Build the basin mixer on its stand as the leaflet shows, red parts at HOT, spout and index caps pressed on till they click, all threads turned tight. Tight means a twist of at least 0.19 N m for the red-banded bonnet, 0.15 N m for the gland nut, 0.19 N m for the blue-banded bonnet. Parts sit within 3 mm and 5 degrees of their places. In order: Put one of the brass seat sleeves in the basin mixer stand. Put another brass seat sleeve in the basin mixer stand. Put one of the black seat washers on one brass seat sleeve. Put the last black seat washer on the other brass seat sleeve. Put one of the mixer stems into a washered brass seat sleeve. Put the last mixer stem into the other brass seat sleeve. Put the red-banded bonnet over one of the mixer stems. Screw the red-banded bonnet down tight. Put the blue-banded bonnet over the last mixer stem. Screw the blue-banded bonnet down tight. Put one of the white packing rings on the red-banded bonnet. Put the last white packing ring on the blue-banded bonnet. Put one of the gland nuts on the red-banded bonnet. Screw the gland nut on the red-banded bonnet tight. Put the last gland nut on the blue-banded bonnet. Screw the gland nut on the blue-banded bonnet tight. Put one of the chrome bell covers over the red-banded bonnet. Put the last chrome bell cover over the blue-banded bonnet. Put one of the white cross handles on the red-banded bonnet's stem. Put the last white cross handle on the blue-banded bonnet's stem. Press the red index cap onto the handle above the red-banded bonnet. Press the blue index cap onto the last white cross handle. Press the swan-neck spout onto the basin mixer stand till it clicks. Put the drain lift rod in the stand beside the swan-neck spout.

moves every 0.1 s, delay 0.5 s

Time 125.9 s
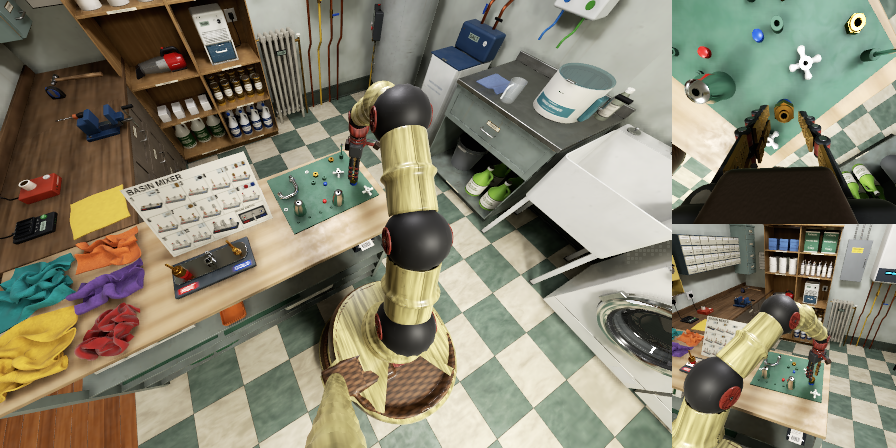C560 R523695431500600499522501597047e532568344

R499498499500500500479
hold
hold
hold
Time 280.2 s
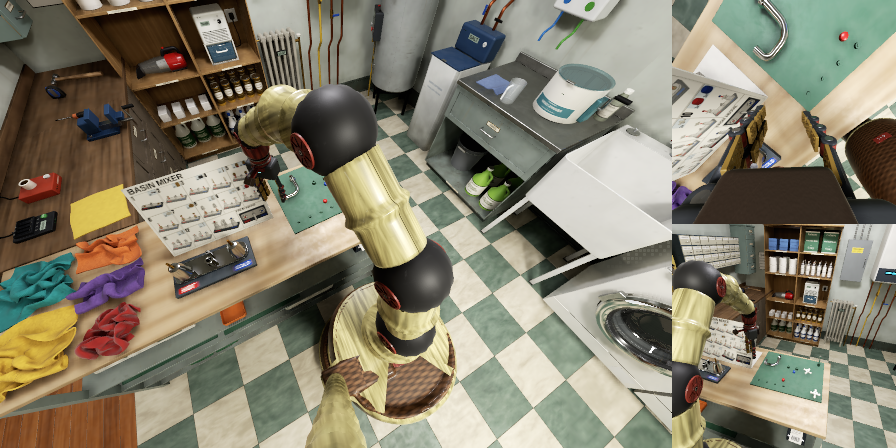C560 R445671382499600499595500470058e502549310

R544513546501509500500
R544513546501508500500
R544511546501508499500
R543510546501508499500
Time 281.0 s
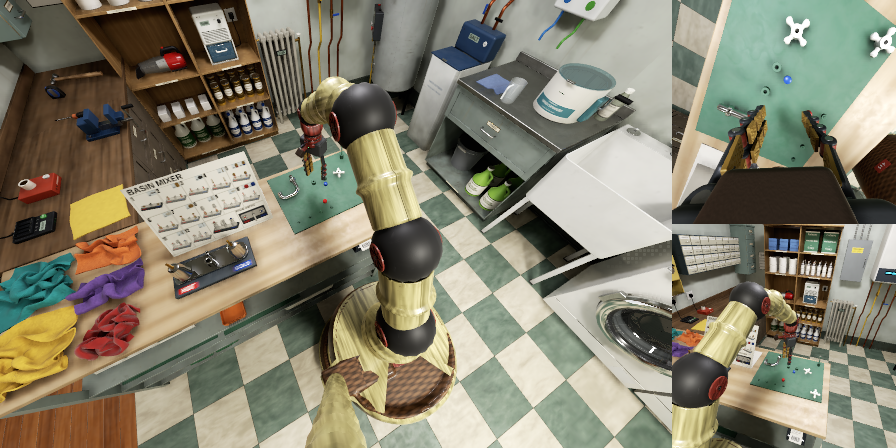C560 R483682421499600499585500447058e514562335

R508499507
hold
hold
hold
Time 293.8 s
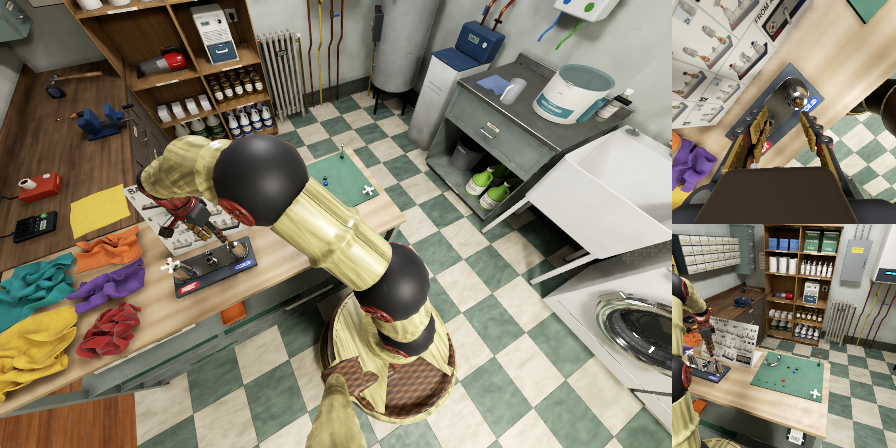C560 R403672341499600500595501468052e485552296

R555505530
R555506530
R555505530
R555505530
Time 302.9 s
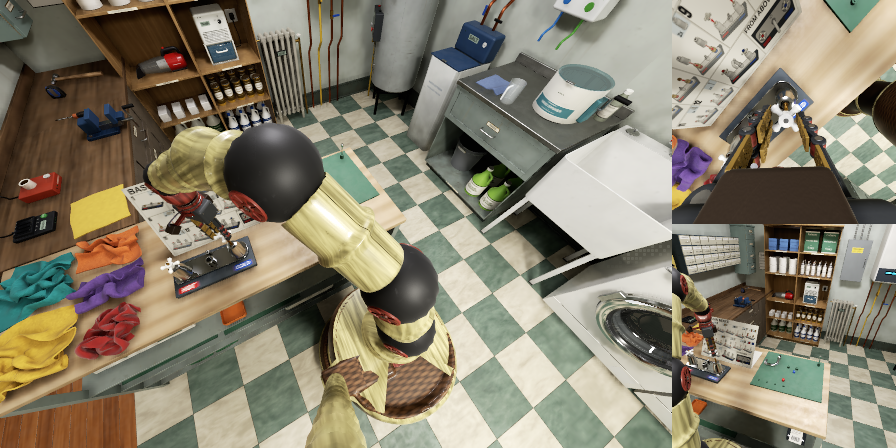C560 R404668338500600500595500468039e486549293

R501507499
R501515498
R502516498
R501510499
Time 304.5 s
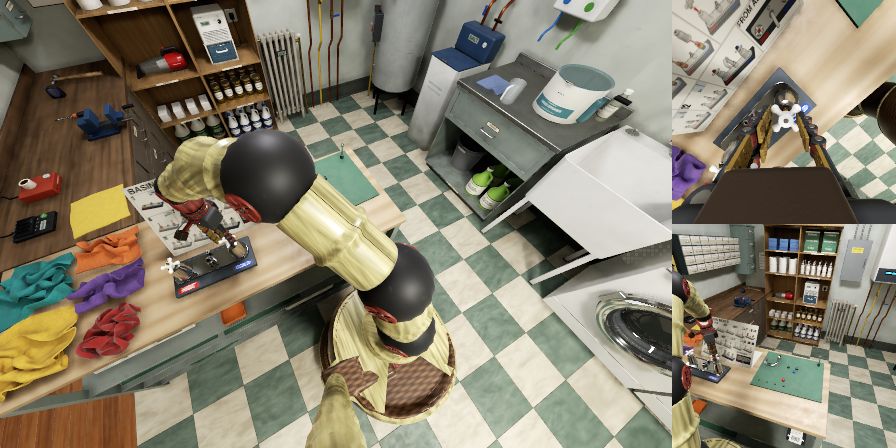C560 R404676338500600500595500468039e483552294

hold
hold
hold
hold
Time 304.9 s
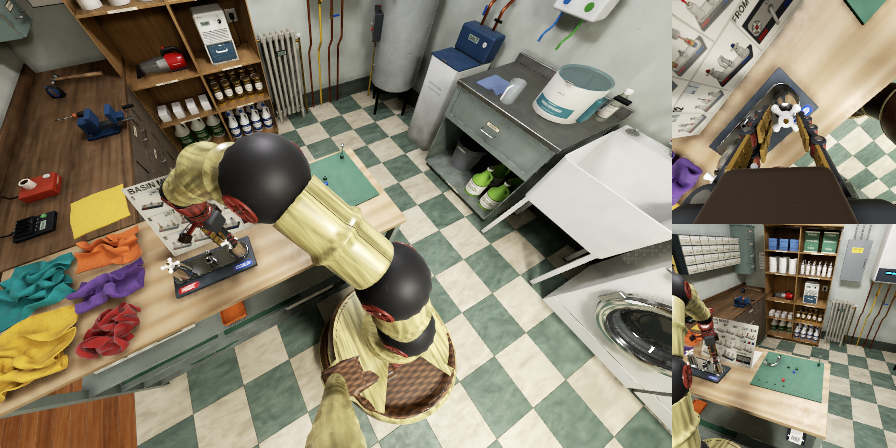C560 R404681338500600500595500468039e482554295

R501499499500500500513
hold
hold
hold
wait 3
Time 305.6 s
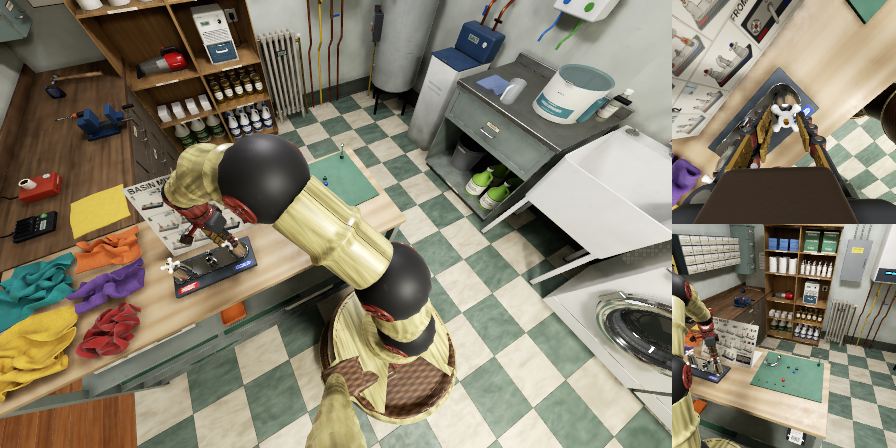C560 R404682338500600500595501468039e481555295

hold
R502498500
hold
R502498500
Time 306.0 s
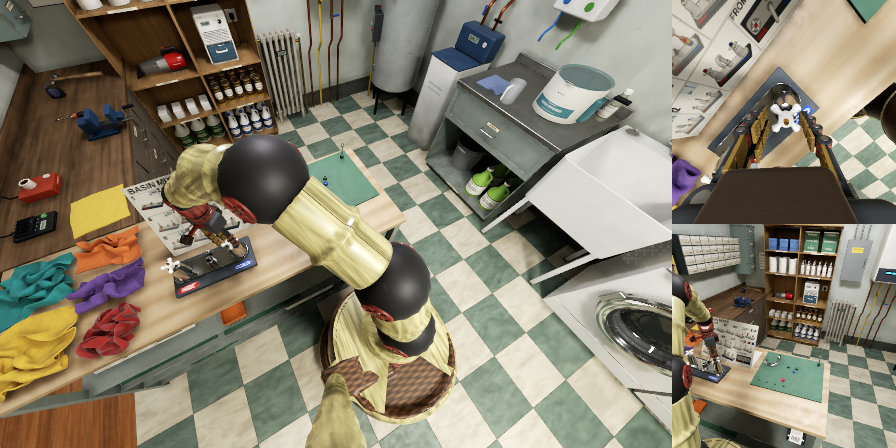C560 R404682338500600500595500468052e481555295

hold
hold
hold
R502487500
R504476502
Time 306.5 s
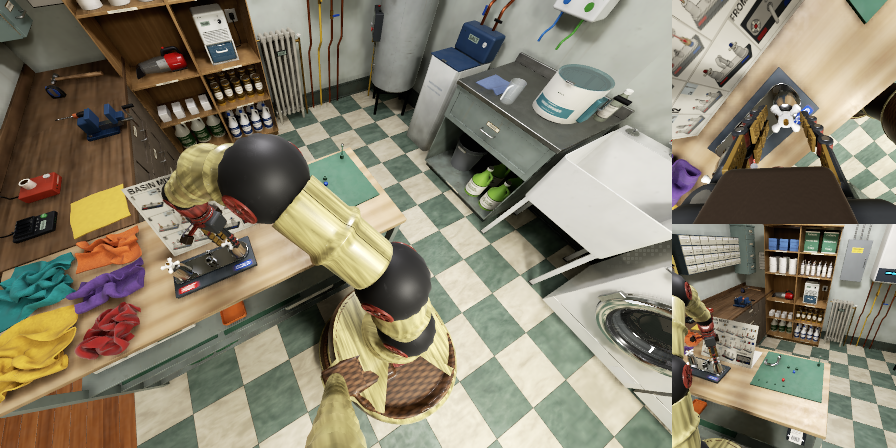C560 R404682338500600500595500468052e481555295

R512472508
R523477515
R537485526
R547493535500500500480
R552501539
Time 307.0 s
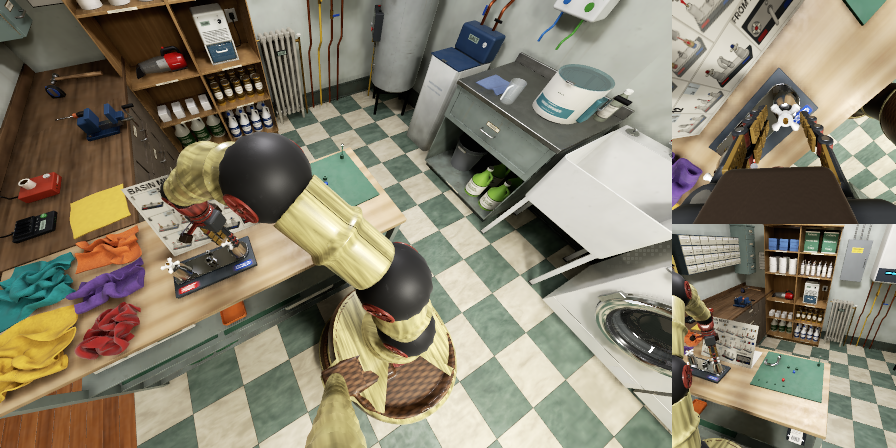C560 R404679338500600500595501468052e482554295

R552505539
R551509538500500499500
R551511538
R552512538
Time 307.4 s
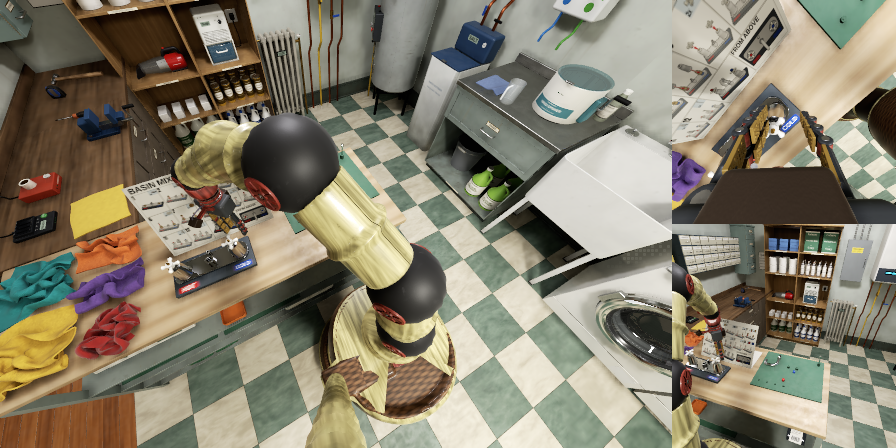C560 R416671347499600500595501469052e490548296

R553513538
R553513538
R552513539
R551512539
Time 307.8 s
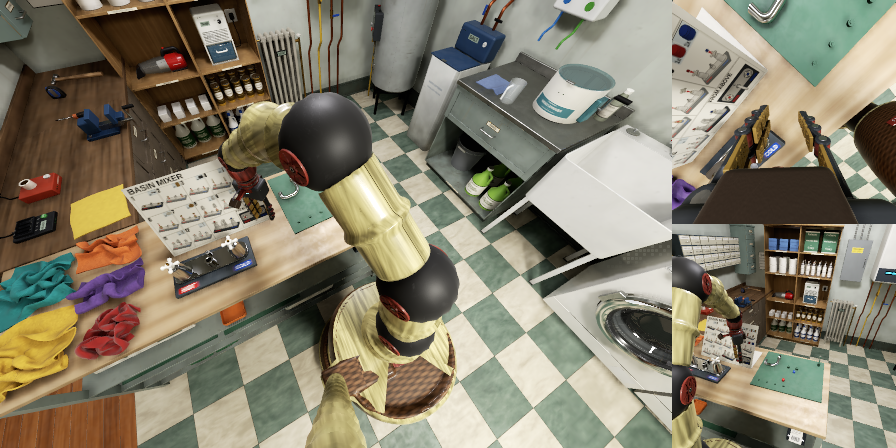C560 R438675364499600499595501468043e499547302

R551511538
R550509537
R546507534
R534503525
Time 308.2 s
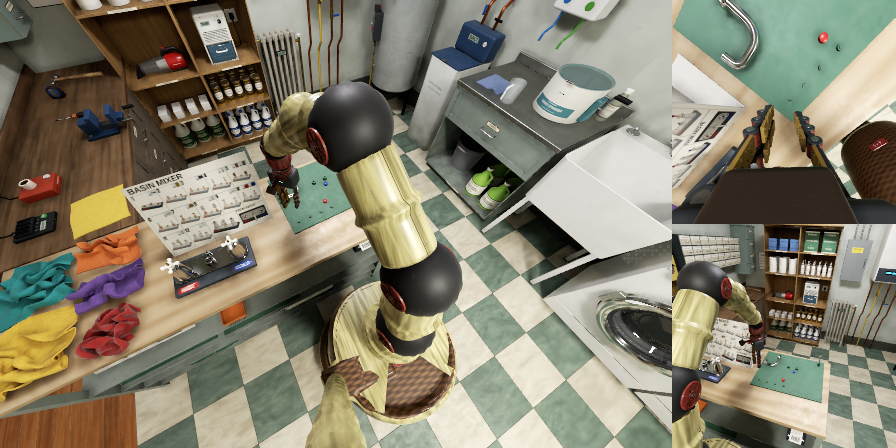C560 R460681381499600500595501468032e507548310

R521501515
R510499506
hold
hold
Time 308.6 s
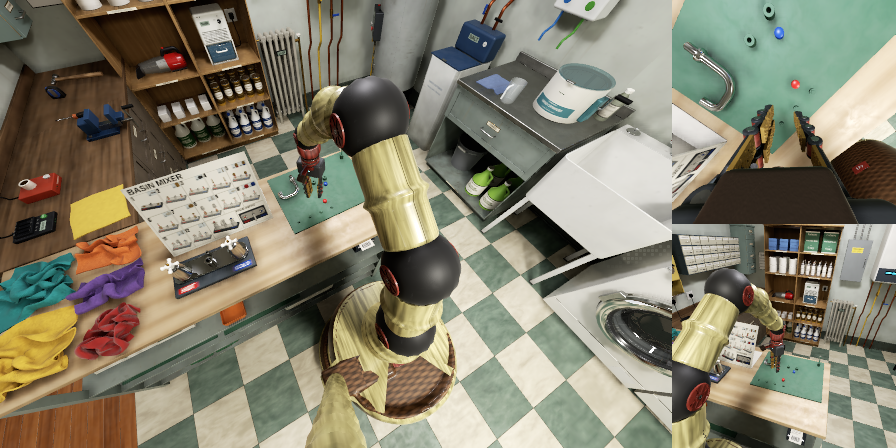C560 R482686397499600500595501468032e514552320

R500499500500500500500
hold
R501500500
R501506499
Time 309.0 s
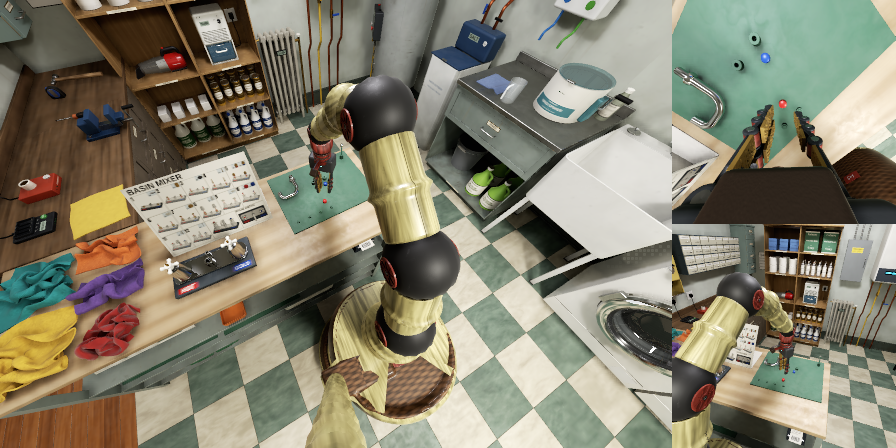C560 R489687403500600500595500468032e518554324

R500515498
R500527499
R501534499
R501532499
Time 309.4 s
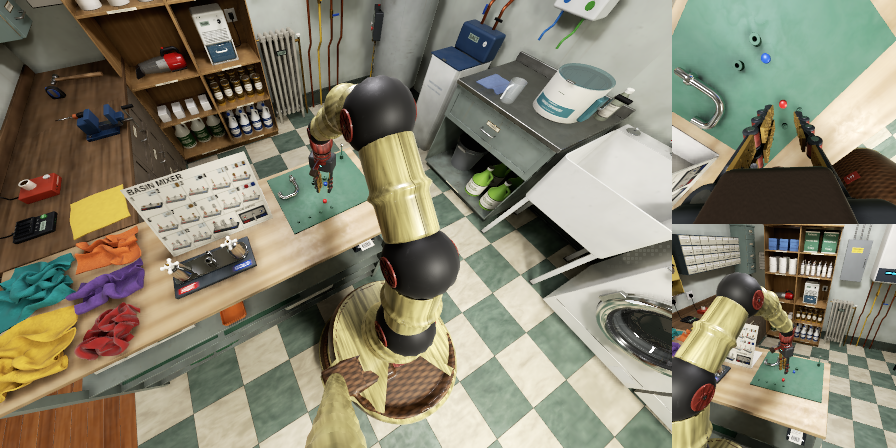C560 R489687403500600500595500468032e518554324

R501525499
R501517498
R501510499
R501503499
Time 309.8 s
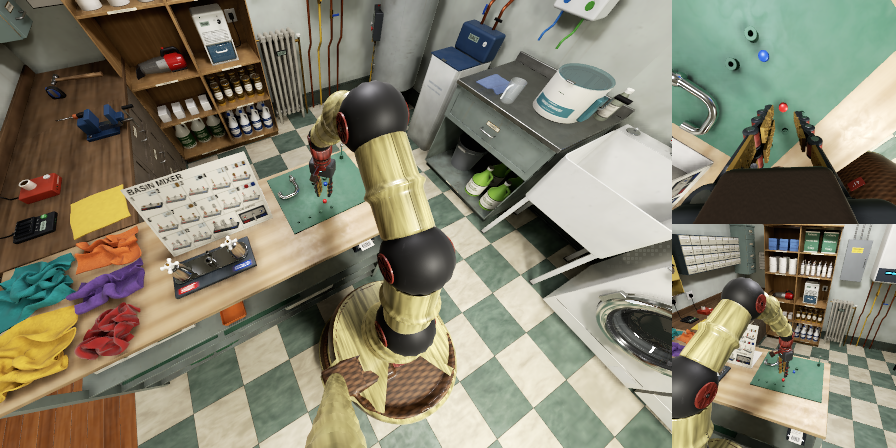C560 R489698403500600500595500468032e516559329

hold
hold
R501499500500500500478
Re497500506
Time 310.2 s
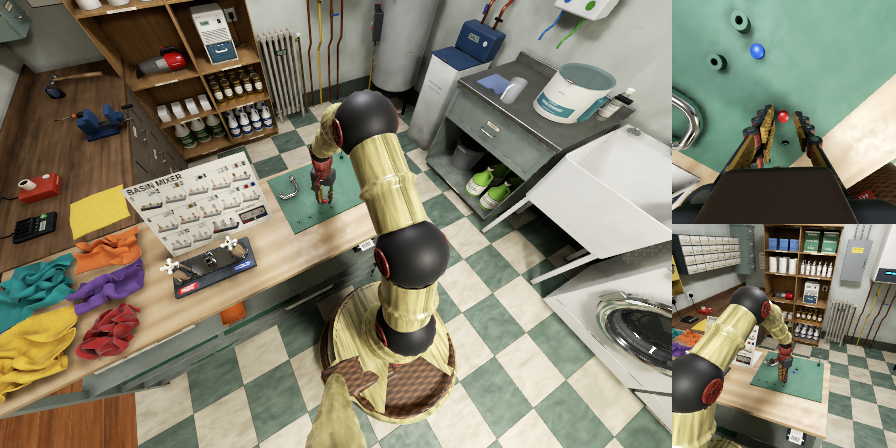C560 R489707402500600500595500468032e515563332

hold
R501498499
hold
hold
hold
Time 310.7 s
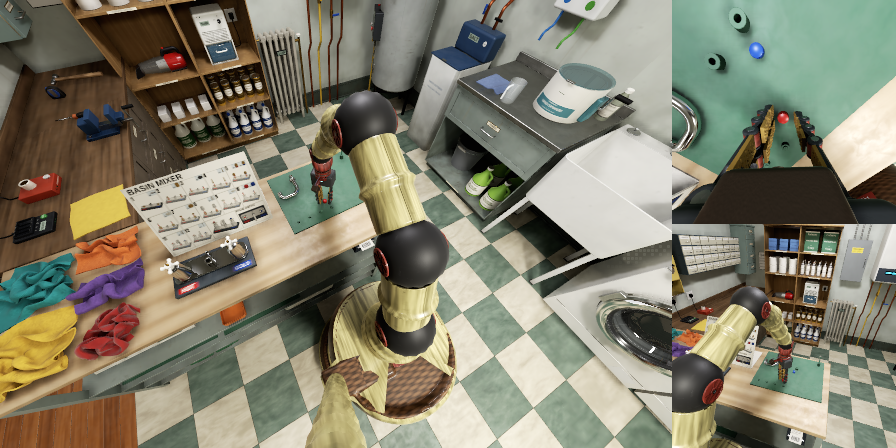C560 R489708403500600500595500468032e514564333

hold
hold
hold
hold
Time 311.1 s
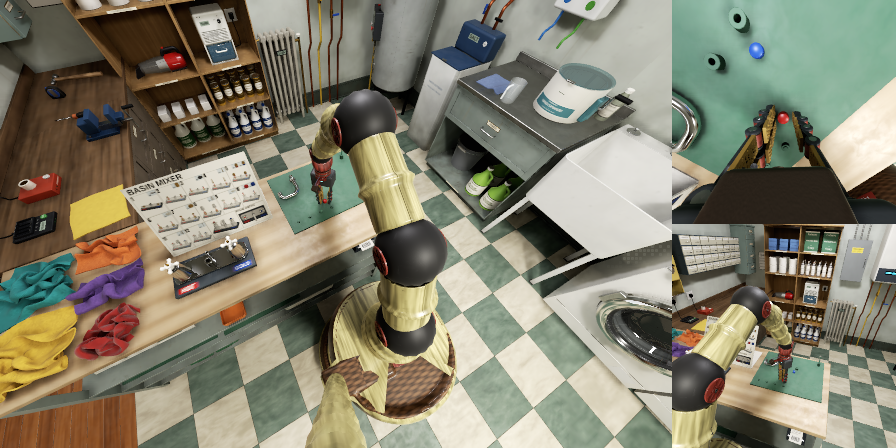C560 R489708402500600500595500468024e514564333

hold
hold
hold
R500499499
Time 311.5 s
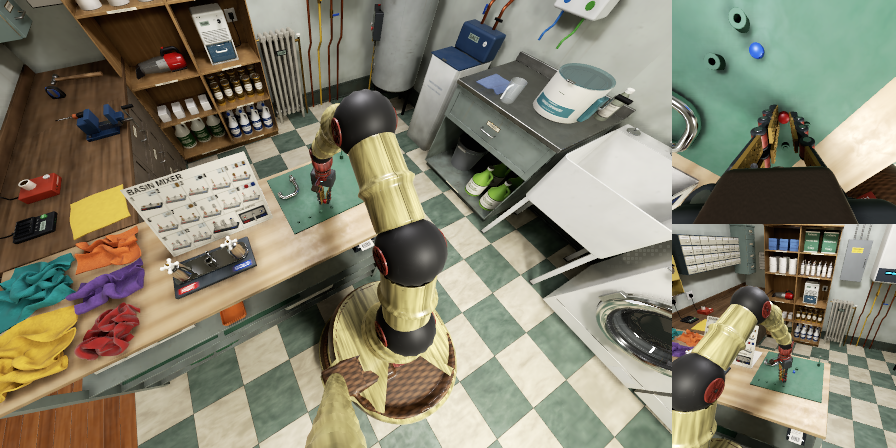C560 R489708403500600500595500468017e514564333

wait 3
R493492493
R482484486
R468477477
R458475469
R452475466
R451476466
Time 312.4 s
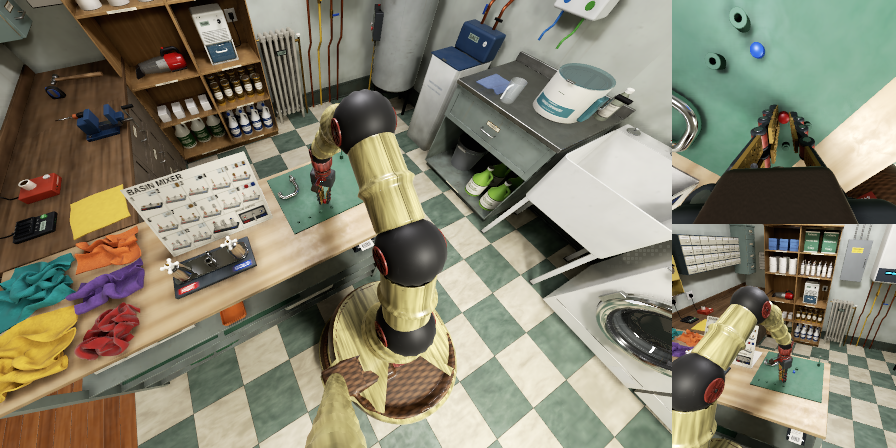C560 R489708403500600500595500468017e514564333

R451476467
R451477466
R451478465
R451478465
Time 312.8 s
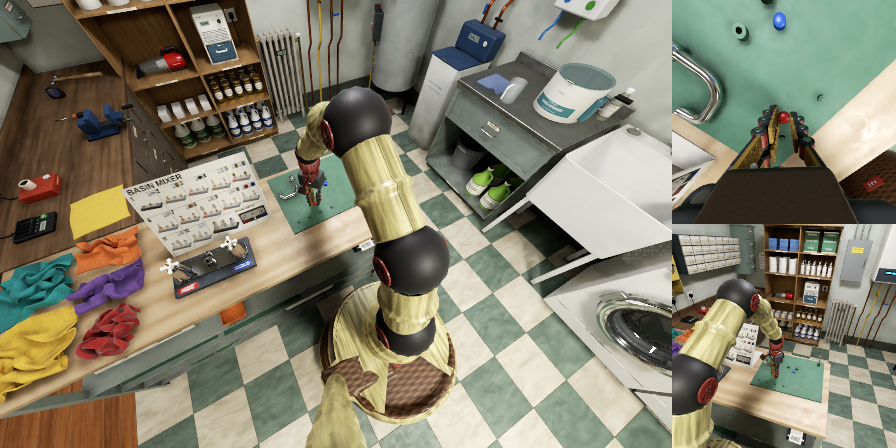C560 R475699393500600501595500468017e509558325

R451479466
R450480466
R450481465
R450481465
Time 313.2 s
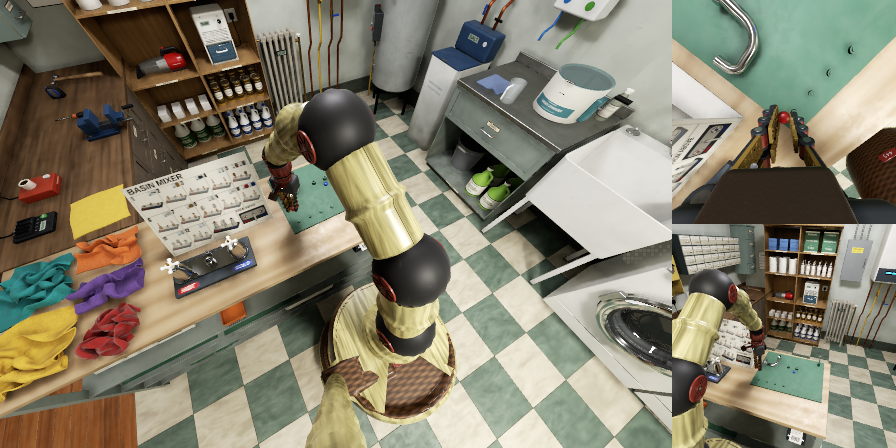C560 R454690379500600501595500468017e502553314

R450482465
R449483465500500501500
R449483465
R450484464
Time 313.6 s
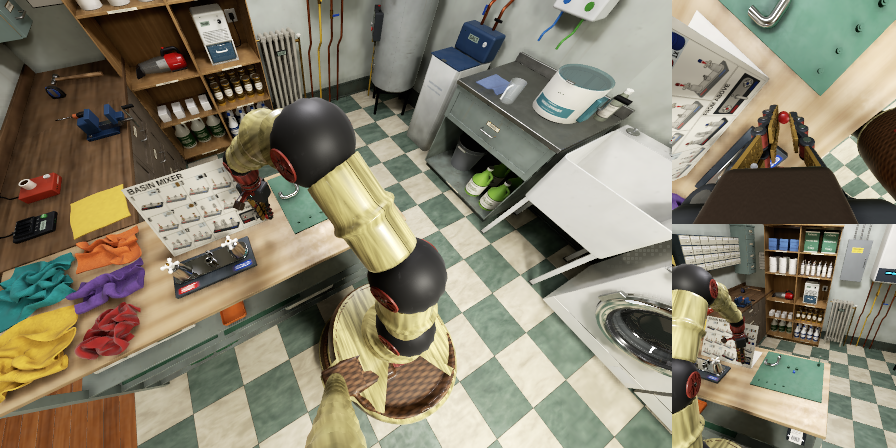C560 R432681364500600500595500468017e494551306

R449486465
R449488464
R449489464
R449492464
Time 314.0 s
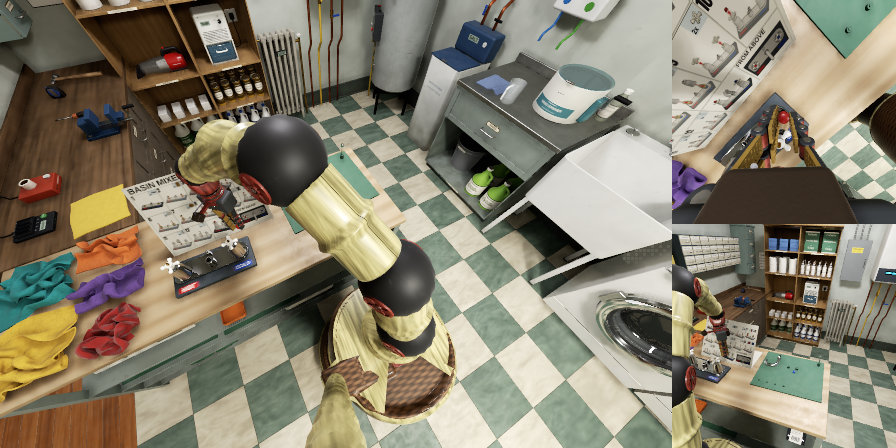C560 R409674349500600501595500469017e485552299

R451495466
R456499469
R469502477
R482502486
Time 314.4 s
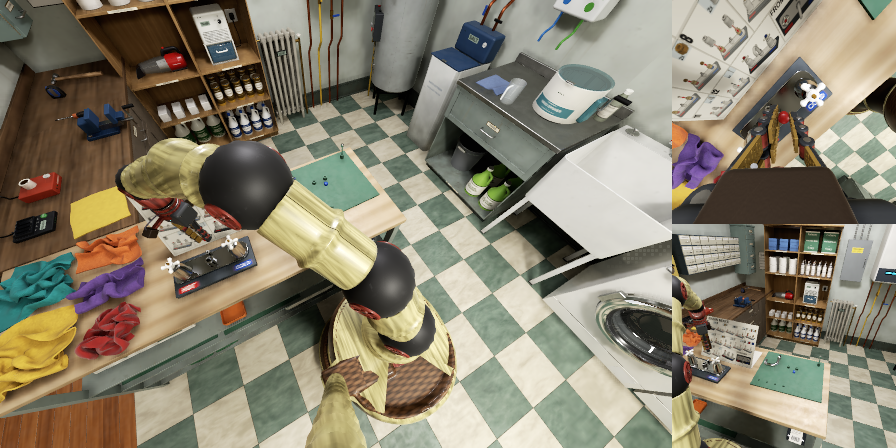C560 R386668334500600500595500468017e474557293

R494500494
hold
hold
hold
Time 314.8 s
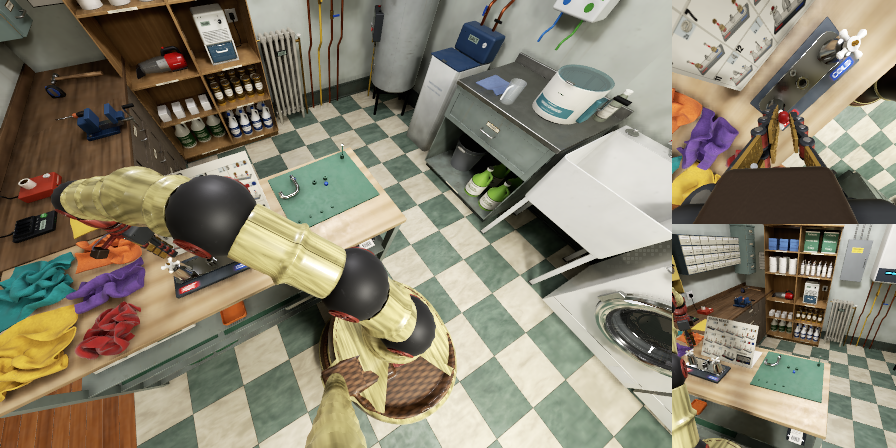C560 R365666320501600500595500468017e461566289

R500506499
R500513499
R501514499
R502510500
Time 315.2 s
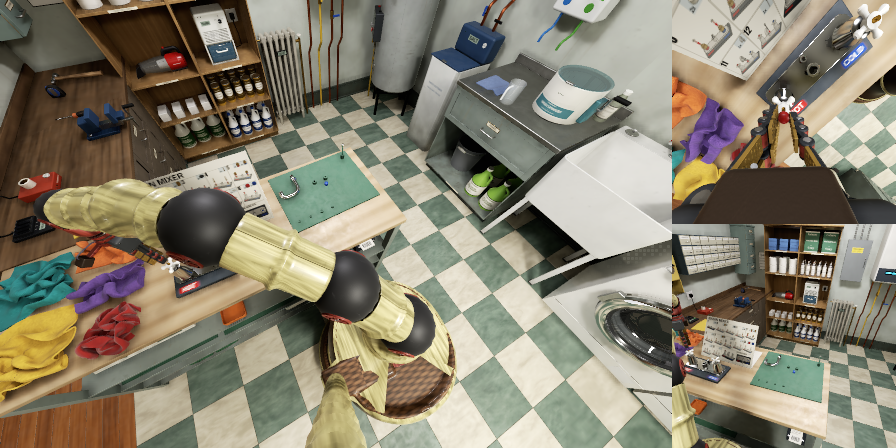C560 R360667316500600500595500469017e458569287

R503507500
R503505499
R501505499
R501505499
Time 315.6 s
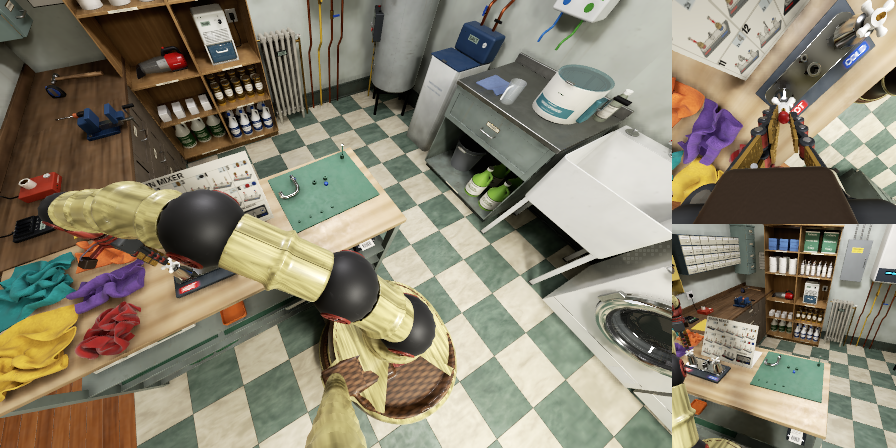C560 R359671316500600500595500469017e457571288

hold
R502500499
hold
hold
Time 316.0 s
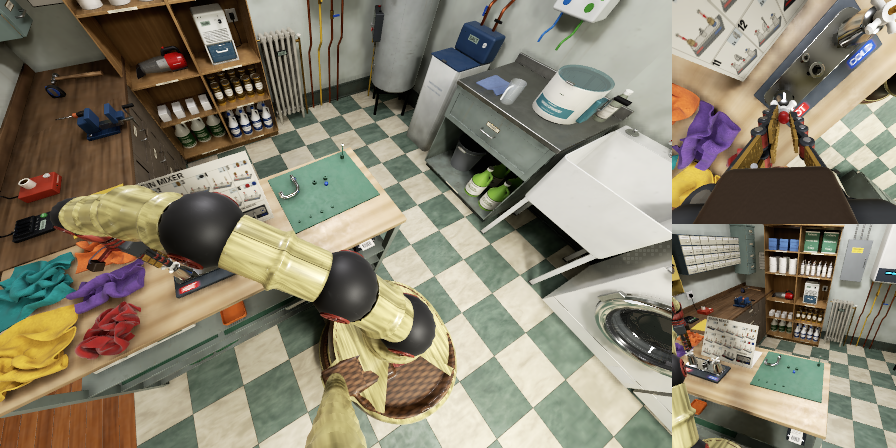C560 R360675316500600500595500469017e456572288

R502502499
R502505499
R502507499
R502509499
hold
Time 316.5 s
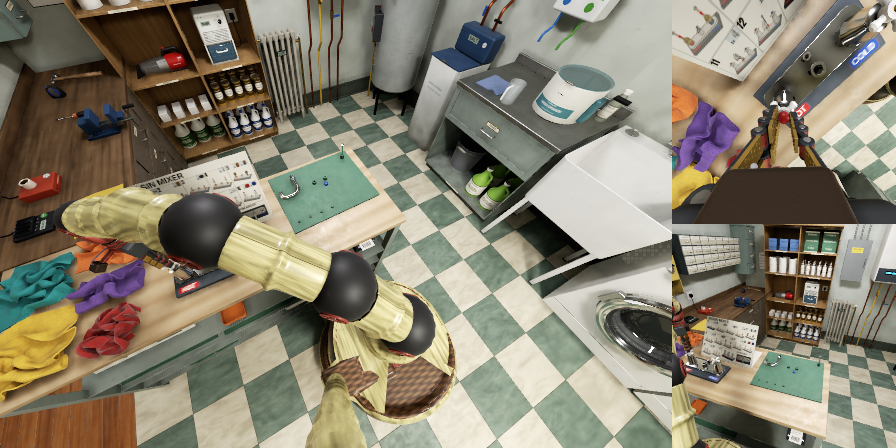C560 R359677316499600500595501469017e456573288

R503508499
hold
hold
R503505499
R503501499
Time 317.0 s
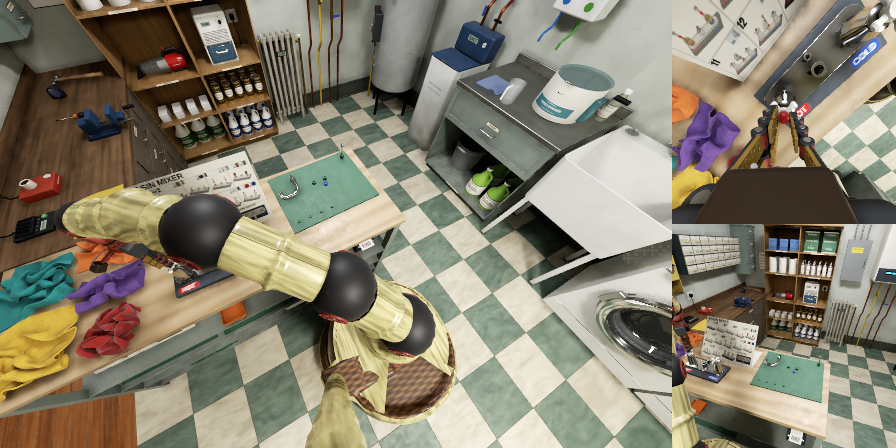C560 R358677316499600500595501469017e454574288

R503498499
R503496499
R503495498
hold
R502496499
hold
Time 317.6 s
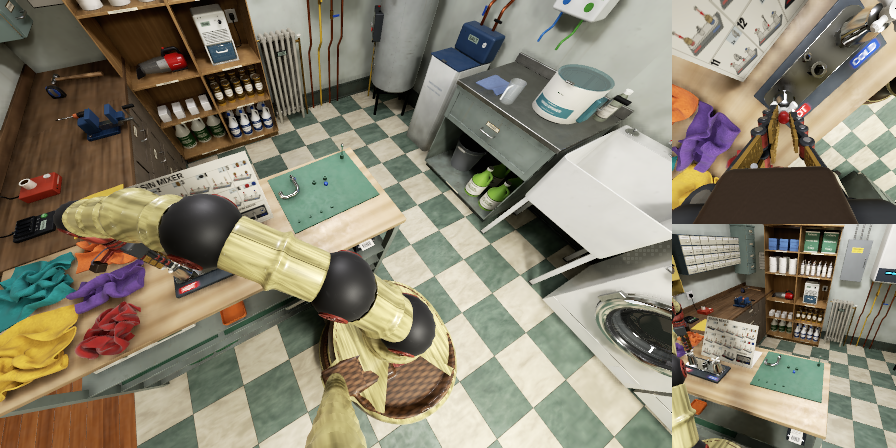C560 R359677316499600500595501469017e455574288

hold
R502496499500500500513
hold
hold
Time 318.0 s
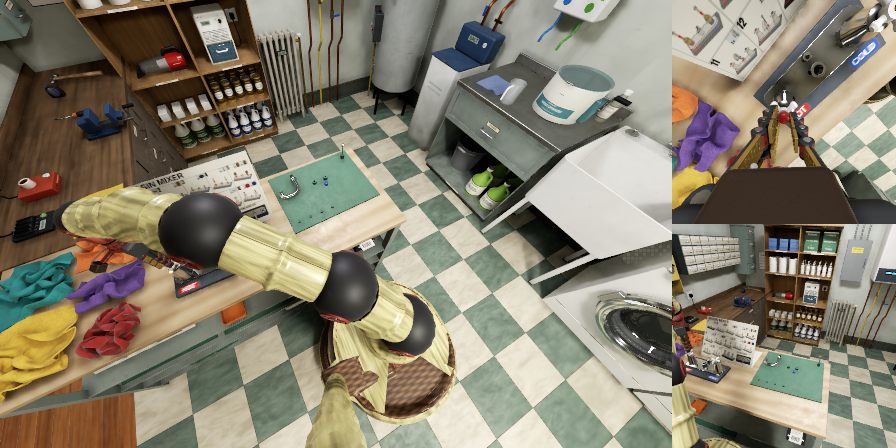C560 R360677316499600500595501469017e456573288

hold
hold
hold
hold
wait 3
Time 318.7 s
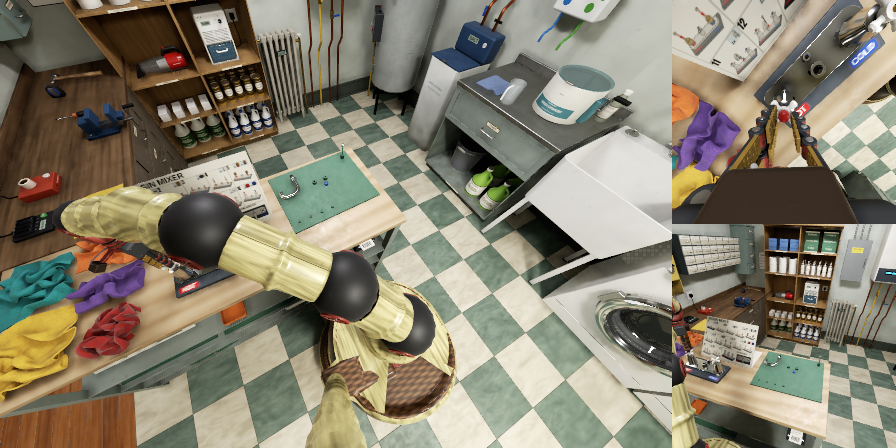C560 R360676316499600500595501469025e456572288

hold
hold
R502498499
hold
hold
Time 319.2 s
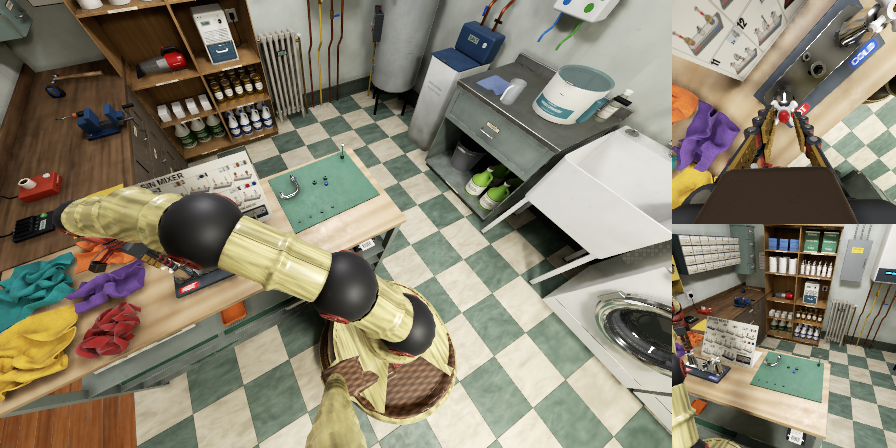C560 R359676316500600500595500469030e456573288

R503489500
R505480503
R514478511500499500500
R525483520
R537488530500498500500
R545493537500497500500
R548497540500497500500
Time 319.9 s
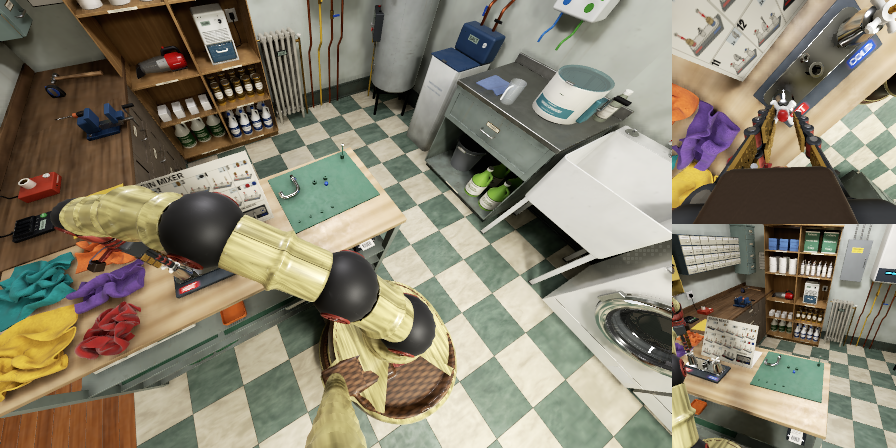C560 R360674316500600500595501469030e457572288

R548500541500497500503
R547502540500497499500
R548503540500497499500
R547504540501497499500
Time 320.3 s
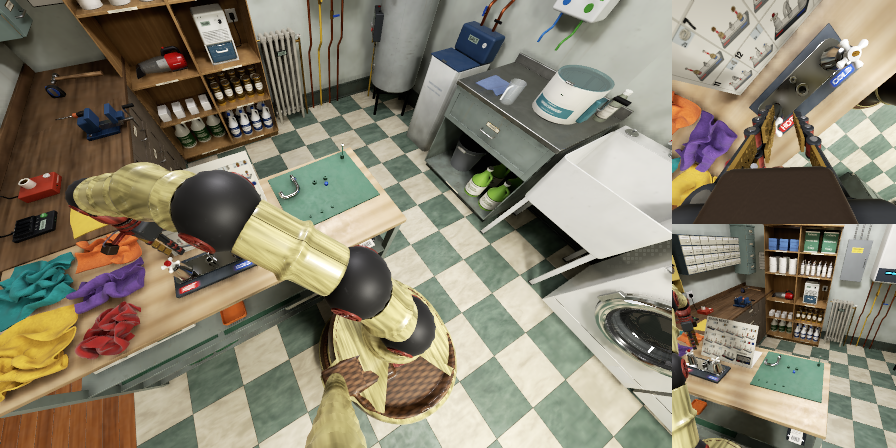C560 R372668327499600500596501471030e464564291

R548504540501497499500
R548504540500497499500
R548506539500497499500
R547507540501497500500
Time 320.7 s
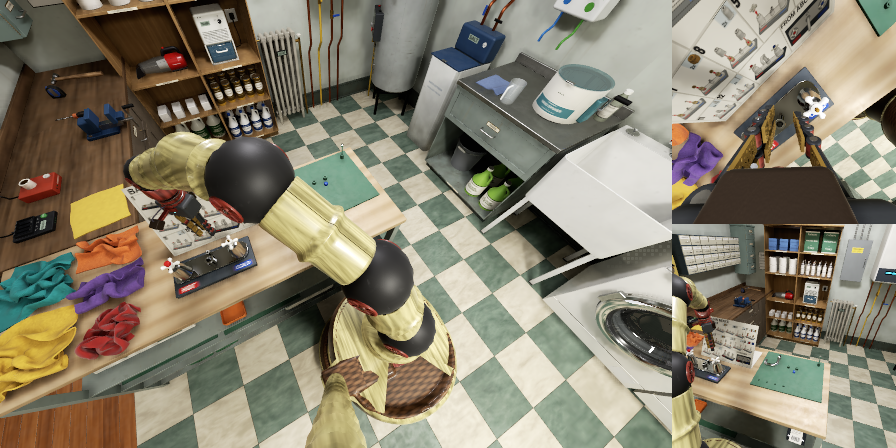C560 R392669344499600500597501476030e476557297

R547506540501497500500
R548506539501497499500
R547507539501497499500
R547507540500497500500
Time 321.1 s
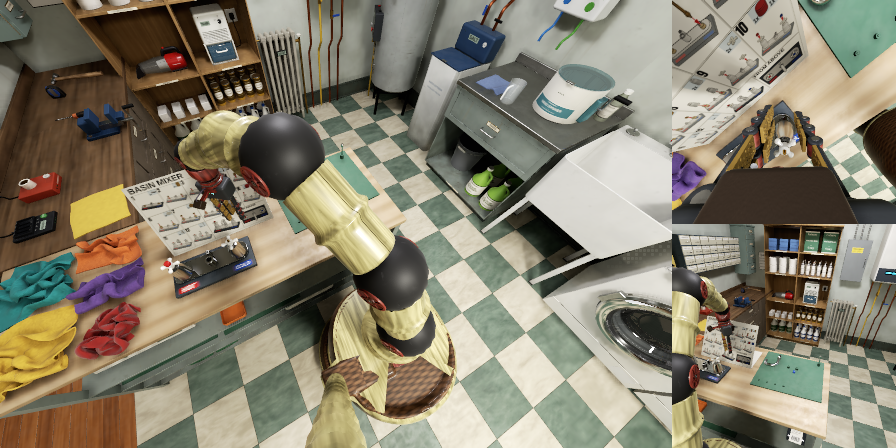C560 R412672362499600499598500480033e485554304

R547507540500497500500
R547507540501497499500
R547508540501497499500
R547508540501497500500
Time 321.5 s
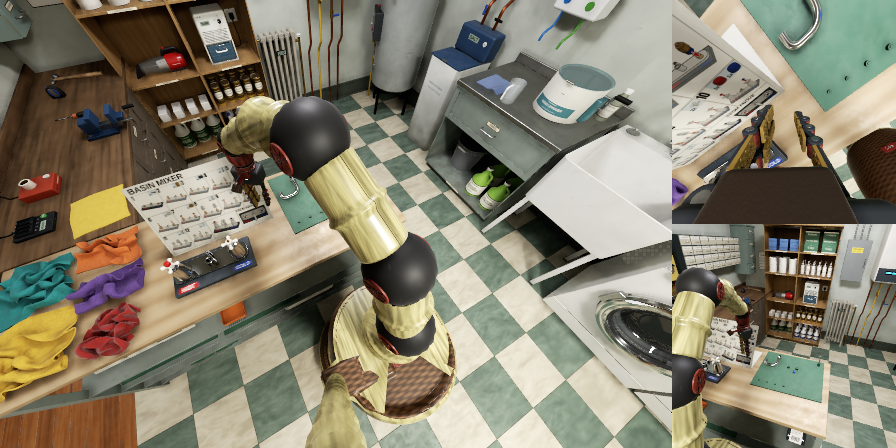C560 R433676379499600500599501485033e494553311

R547507540501497500500
R547507540501497499500
R547507539501497499500
R544507537501497500500
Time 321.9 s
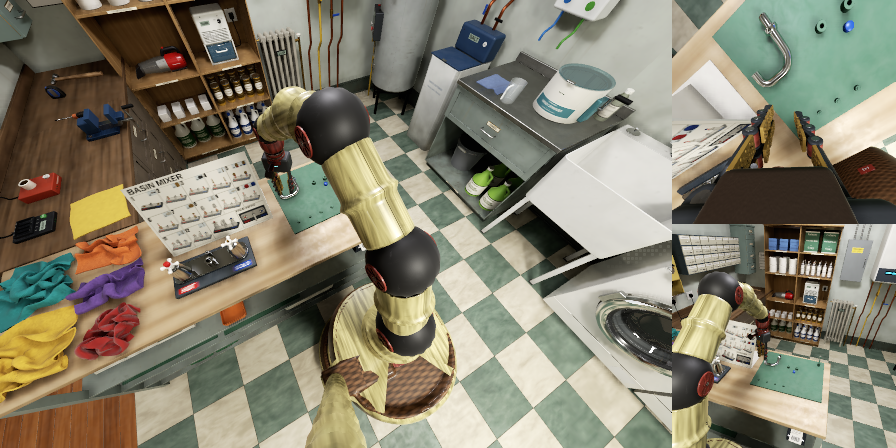C560 R453680397499600499599501489033e501556320

R540506533501497500500
R529503524
R518501514501499499500
R508499506
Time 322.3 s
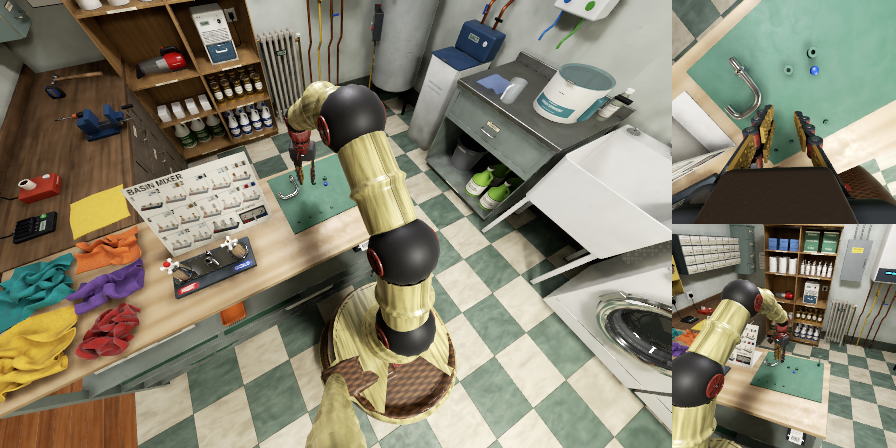C560 R473684414499600499600501494033e509560330

hold
hold
hold
hold
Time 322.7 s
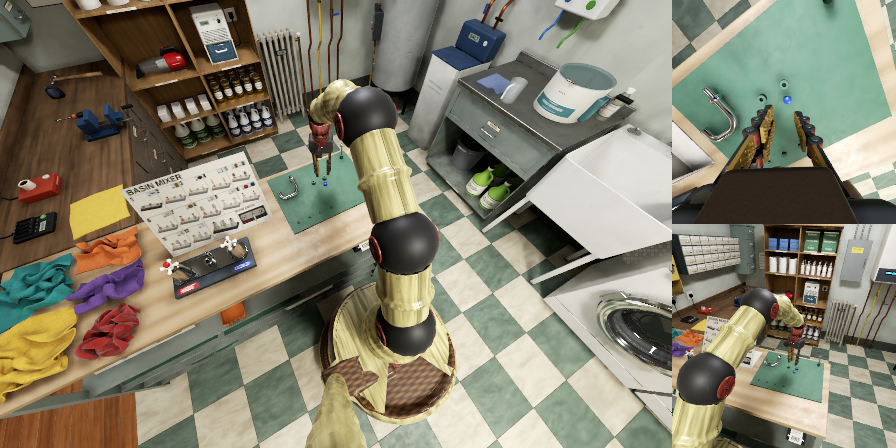C560 R488686427499600499600501497033e515566338

hold
R500499499
hold
hold
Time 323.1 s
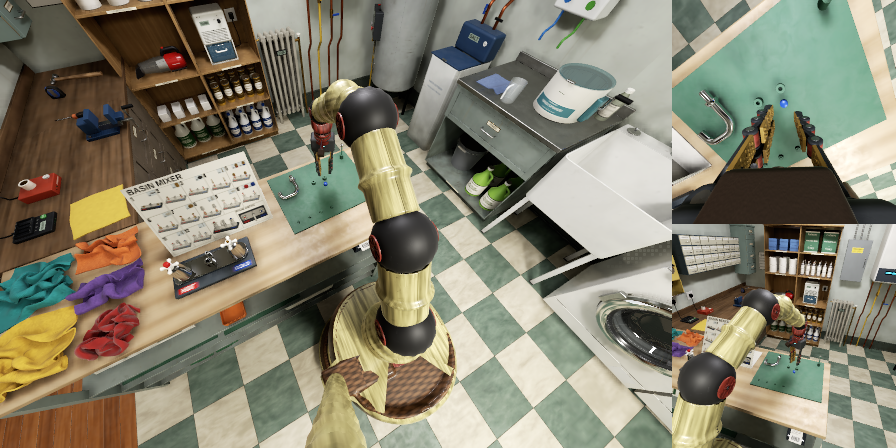C560 R489687428500600500600500498033e516566340

R500498499
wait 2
R502507499
R502516499
R502528499
R501533499
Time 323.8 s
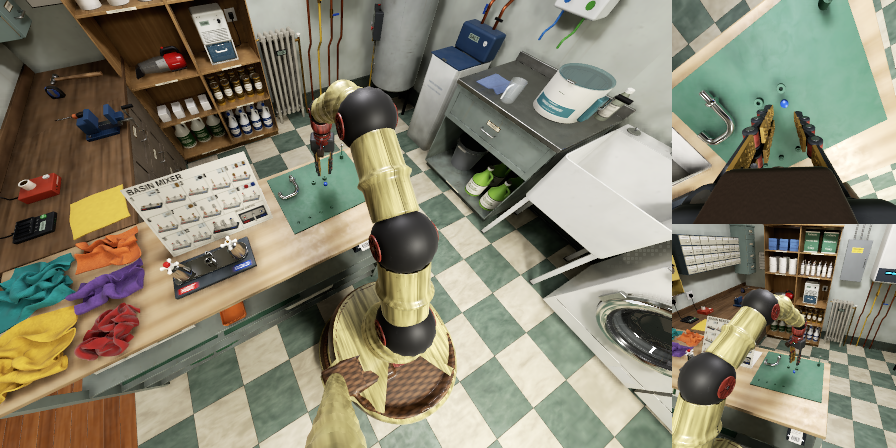C560 R489687428500600500600500498033e516566340

R501533498
R501526499
R501517499
R501509499
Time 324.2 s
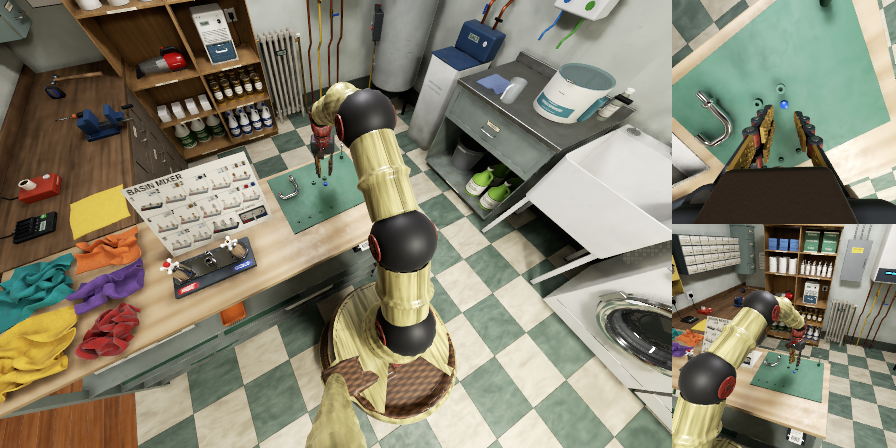C560 R489690428500600500600500498033e515568341

R501503498
hold
hold
R501499499500500501477
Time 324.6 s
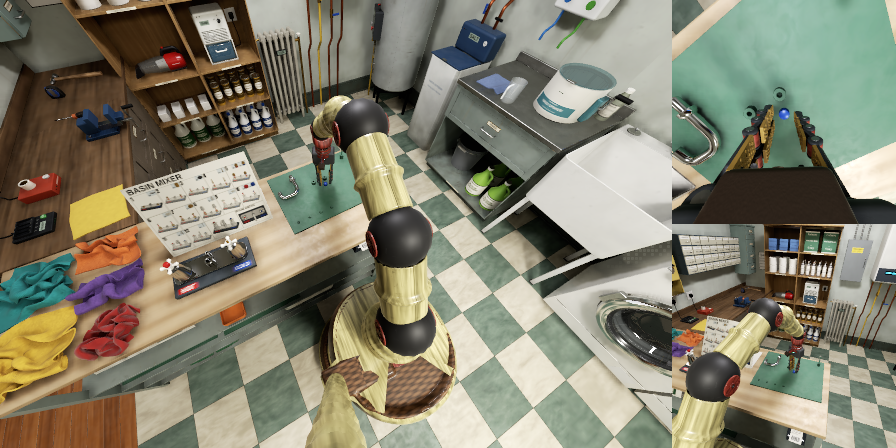C560 R489705428500600500600500498033e514575345

hold
hold
R501498500
hold
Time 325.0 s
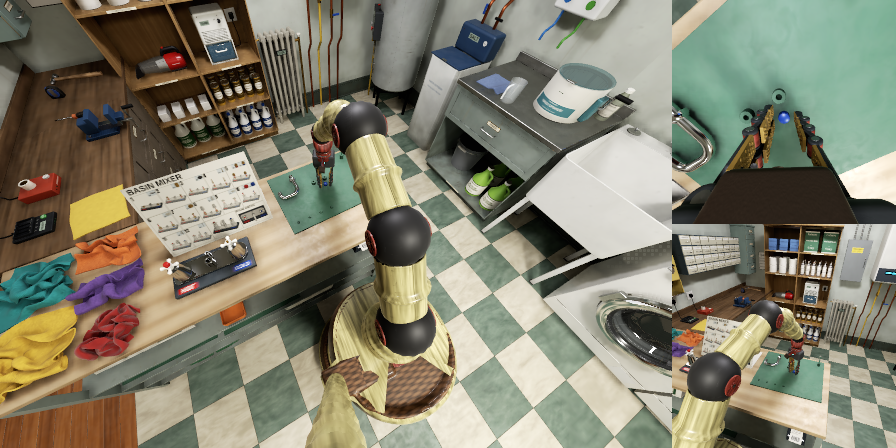C560 R489708428500600500600500498033e514576346

hold
hold
hold
hold
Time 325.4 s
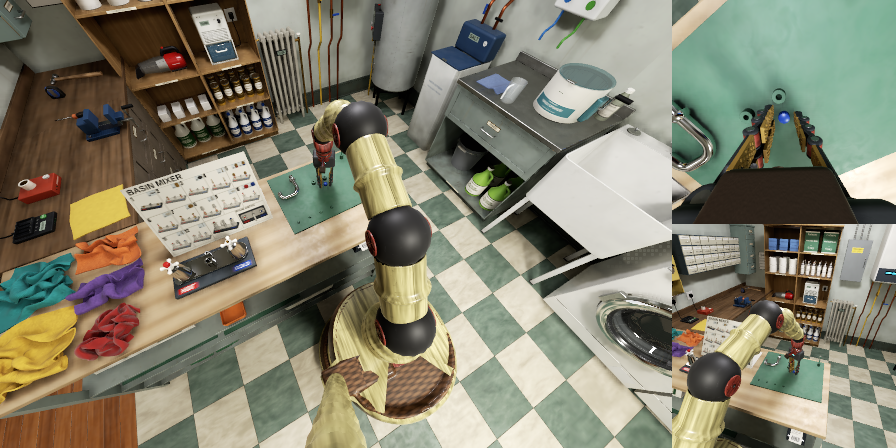C560 R489708428499600500600501498030e514576346

hold
hold
hold
R495491492
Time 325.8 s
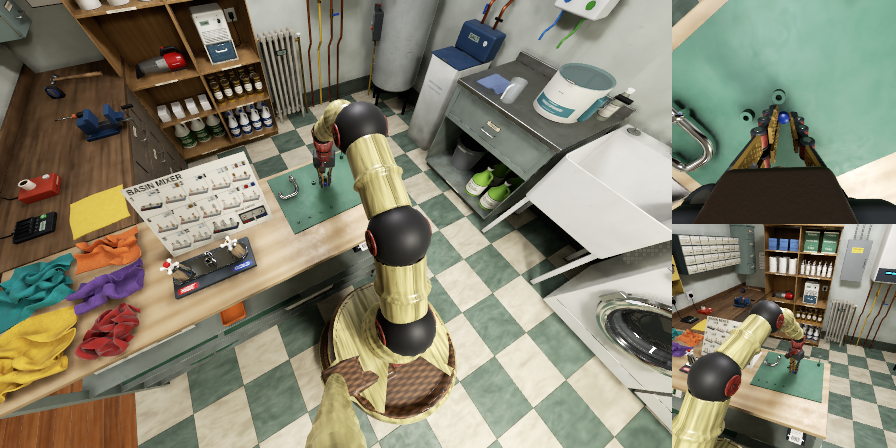C560 R489708428499600500600501498017e514577346

R487483483
R475476472
R466473462
R462472458
R461474457
R461476456
